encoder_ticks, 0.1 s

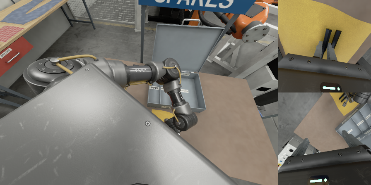R joints 151 36 -128 125 -66 40 171, 409 -276 1317, 0 0 -100, 0 100 0, 110. L joints 68 -14 -121 99 -69 -26 -36, 274 -35 847, 0 0 -100, -86 -51 0, 16. Torso joints 883. Base. Head 42 62. Camera 98 43 1560, 35 32 -88, 67 -74 0
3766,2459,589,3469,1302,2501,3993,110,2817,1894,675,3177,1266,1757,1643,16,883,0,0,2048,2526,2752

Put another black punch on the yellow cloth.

3766,2460,589,3469,1302,2501,3992,110,2811,1894,671,3168,1272,1755,1634,10,883,0,0,2048,2526,2752
